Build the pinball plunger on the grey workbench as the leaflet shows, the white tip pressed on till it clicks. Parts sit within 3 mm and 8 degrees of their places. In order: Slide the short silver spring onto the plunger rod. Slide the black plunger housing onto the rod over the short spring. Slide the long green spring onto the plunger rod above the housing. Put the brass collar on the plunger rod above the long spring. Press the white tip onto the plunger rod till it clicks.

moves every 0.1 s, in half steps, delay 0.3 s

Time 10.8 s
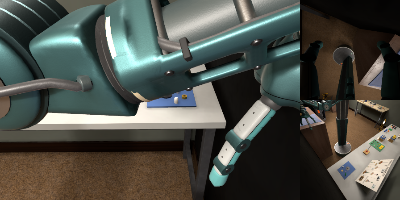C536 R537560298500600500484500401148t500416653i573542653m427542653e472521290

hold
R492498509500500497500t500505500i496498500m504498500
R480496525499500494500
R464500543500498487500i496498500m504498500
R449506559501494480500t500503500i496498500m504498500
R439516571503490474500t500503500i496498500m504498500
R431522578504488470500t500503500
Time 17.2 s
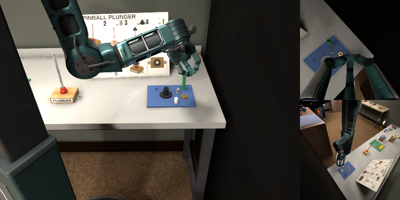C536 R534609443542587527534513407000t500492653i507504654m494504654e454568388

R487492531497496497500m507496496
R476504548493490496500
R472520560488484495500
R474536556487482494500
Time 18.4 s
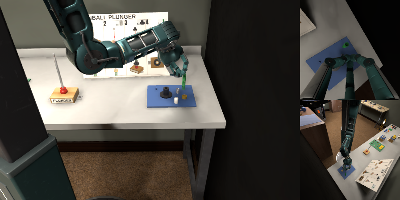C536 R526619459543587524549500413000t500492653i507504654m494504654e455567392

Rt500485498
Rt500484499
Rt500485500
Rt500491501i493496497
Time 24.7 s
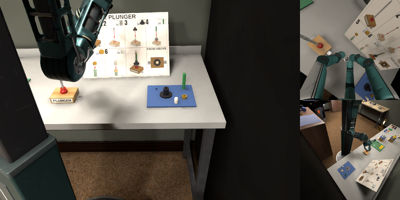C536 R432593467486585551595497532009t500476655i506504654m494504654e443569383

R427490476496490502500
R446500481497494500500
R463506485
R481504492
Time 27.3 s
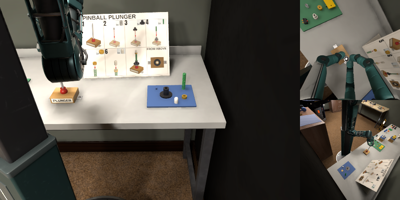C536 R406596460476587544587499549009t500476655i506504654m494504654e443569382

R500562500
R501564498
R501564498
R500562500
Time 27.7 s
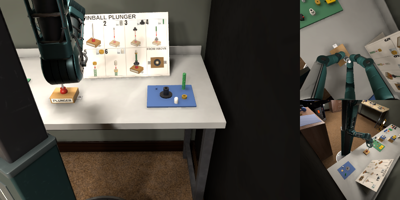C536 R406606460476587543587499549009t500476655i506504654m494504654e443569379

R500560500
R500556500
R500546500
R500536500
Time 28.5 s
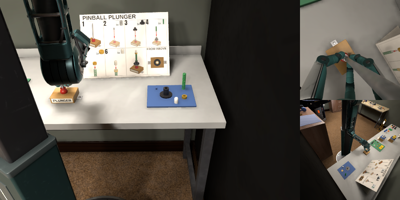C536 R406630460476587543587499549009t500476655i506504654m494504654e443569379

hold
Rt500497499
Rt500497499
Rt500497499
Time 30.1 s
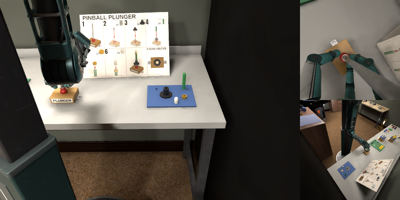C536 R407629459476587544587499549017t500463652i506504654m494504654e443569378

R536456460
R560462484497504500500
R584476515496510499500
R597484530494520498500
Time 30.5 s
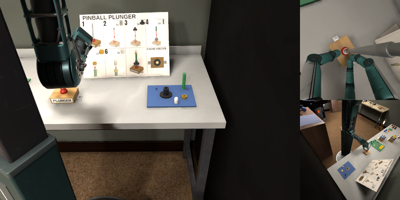C536 R411623453476587544587499549018t500463652i506504654m494504654e443568370

R601490529493528496500
R600492520493532496500
R594494512493536496500
R585494507494538495500
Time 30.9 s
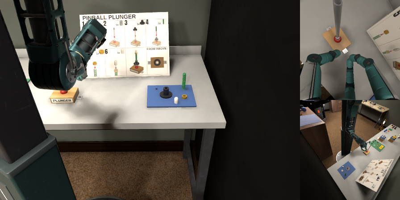C536 R429618455481588543592501540018t500463652i506504654m494504654e440568374

R577496504496538492500
R573498503496536492500
R570498500496536492500
R568498499499536492500
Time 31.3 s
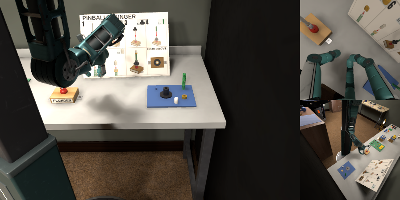C536 R448616458494591542599500515018t500463652i506504654m494504654e439568377

R567498498502536491500
R568498496502536494500
R571498496504536495500
R575498494505536497500
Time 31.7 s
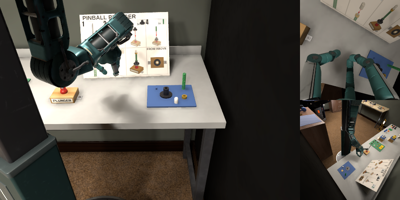C536 R463616458510591540599494489018t500463652i506504654m494504654e439568378

R579498495505536497500
R585500495506536499500
R592502495509536502500
R598502495509532502500
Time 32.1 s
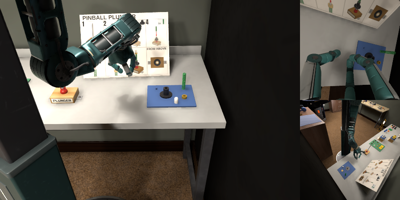C536 R479616457522589539593493463018t500463652i506504654m494504654e439569380

R600502495509528502500
R590506494507520501500
R576508495507512501500
R557512497503506500500
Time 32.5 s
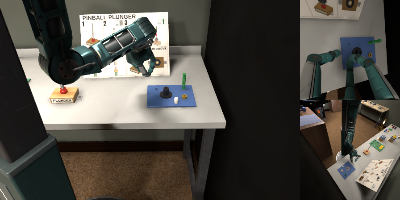C536 R499616456530588537581497441018t500463652i506504654m494504654e445569385

R537514499
R517510498500502500500
hold
R500500500500500500500
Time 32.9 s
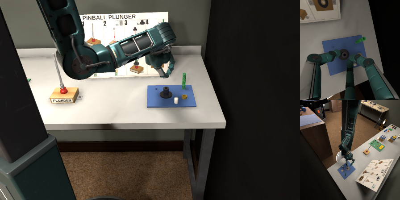C536 R514618455533587538576500435018t500463652i506504654m494504654e452568389

hold
R500502500
R498516499
R498534499
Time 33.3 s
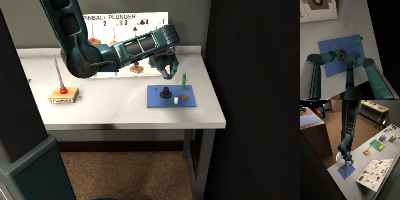C536 R516619455533587538576500435018t500463652i506504654m494504654e453568389

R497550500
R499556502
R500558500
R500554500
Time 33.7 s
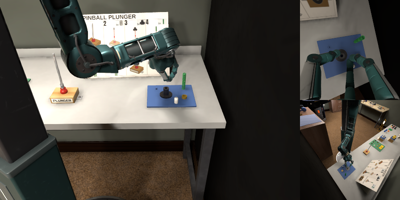C536 R516624455533587538576500435018t500463652i506504654m494504654e453568390

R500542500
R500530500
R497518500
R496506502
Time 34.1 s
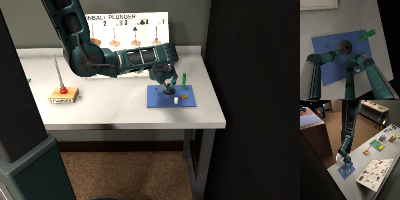C536 R515635455533587538576500435018t500463652i506504654m494504654e455568391

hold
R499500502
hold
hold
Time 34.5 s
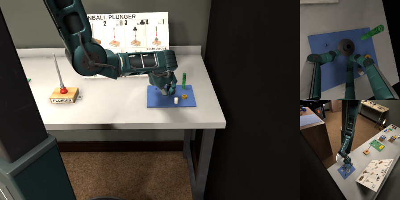C536 R515639455533587538576500435018t500463652i506504654m494504654e455568391

R511500515
R520498527
R523498532
R518500525
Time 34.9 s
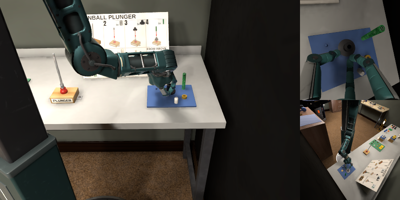C536 R515639456533587538576500435018t500463652i506504654m494504654e455568391

R509500518
hold
R496500502
hold
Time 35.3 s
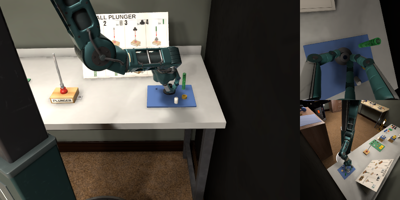C536 R519639462533587538576500435018t500463652i506504654m494504654e461566395

R498500499
hold
Rt500504501
Rt500503501
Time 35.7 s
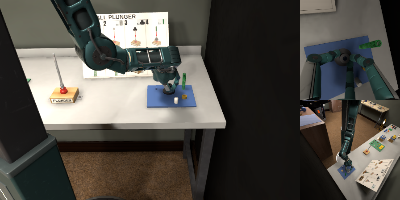C536 R519639462533587538576500435018t500463652i506504654m494504654e461566395

Rt500503501
Rt500503501
Rt500504501
Rt500504501
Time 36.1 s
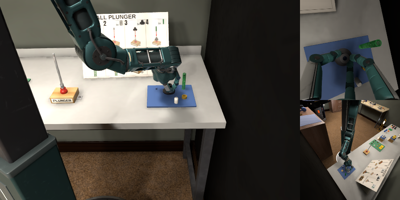C536 R519639462533587538576500435015t500466654i506504654m494504654e461566395

Rt500504501
Rt500504500
Rt500504500
Rt500504500
hold
Rt500504500
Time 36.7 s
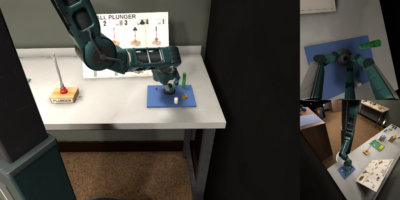C536 R519638462533587538576500435014t500468655i506504654m494504654e461566395

hold
R500496500
R500478500
R497458500
R485438503502498494500
R465428505506494489500
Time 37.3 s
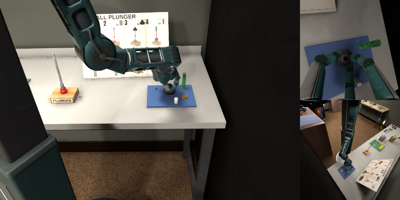C536 R519638462532587538576500435014t500469656i506503654m494504654e460566395

R442424507507488485500
R426426509507484485500
R416434511507478485500
R410442512509472486500
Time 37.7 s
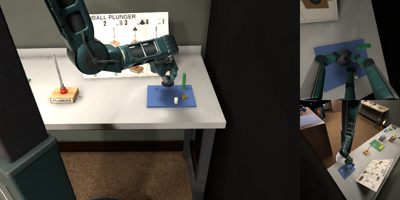C536 R514624463536584541577498437014t500469656i506503654m494504654e451568390

R407450512507468488500
R409454510509466489500
R410460509508464491500
R411464507505464494500
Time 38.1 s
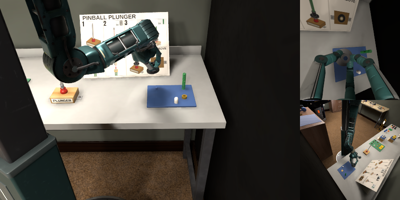C536 R496611465536578552587492451014t500469656i506503654m494504654e440569381

R411466507502462494500
R413468508498462496500
R412470506497464497500
R415472505497464497500
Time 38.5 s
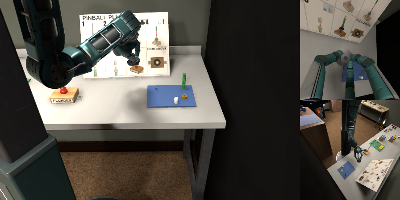C536 R476602467527573563596488474014t500469656i506503654m494504654e436568375

R419476504493464502500
R423478502490464510500
R423478499488466511500
R419478498487466510500
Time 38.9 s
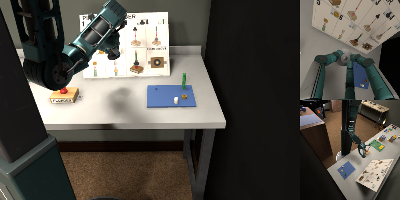C536 R459596468513574566599485497014t500469656i506503654m494504654e437568374

R410476496485466509500
R403476492486466507500
R399478487488470505500
R400480483486476504500
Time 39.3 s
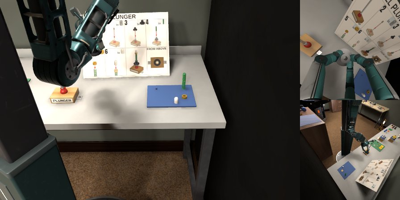C536 R440591467490580559596492526014t500469656i506503654m494504654e442569381

R410482480487482503500
R424488479492488501500
R443498481494494501500
R462504487
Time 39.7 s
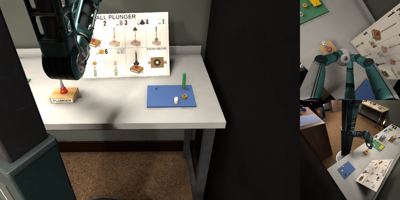C536 R418587464477585548589498545014t500469656i506503654m494504654e443569387

R479504493
R494502498
hold
hold
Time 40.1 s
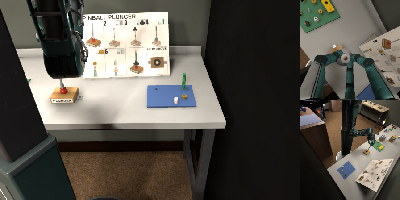C536 R407586460476587544587500549014t500469656i506503654m494504654e443569386

hold
R500504500
R500510500
R500514500
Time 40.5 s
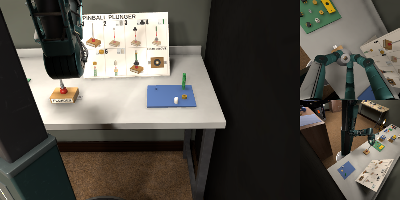C536 R407587460476587544587500549014t500469656i506503654m494504654e443569386

R500516500
R500516500
R500514500
R498514499
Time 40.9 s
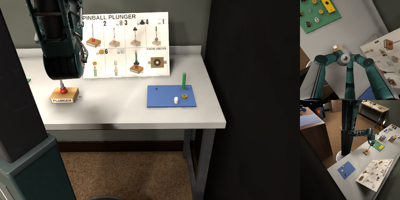C536 R407589460476587544587500549014t500469656i506503654m494504654e443569385

R500512497
R501506498
R502502501
hold
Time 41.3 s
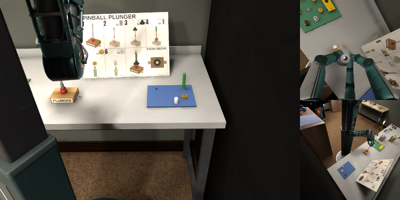C536 R407592460476587544587500549014t500469656i506503654m494504654e443569383

hold
R500520500
R500540500
R500556497
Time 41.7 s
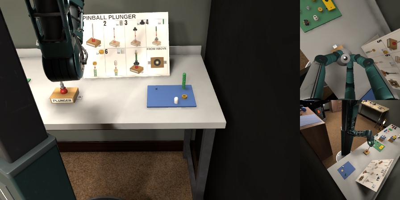C536 R407593460476586544587500549014t500469656i506503654m494504654e443569383

R501562498
R500566500
R500566500
R500566500
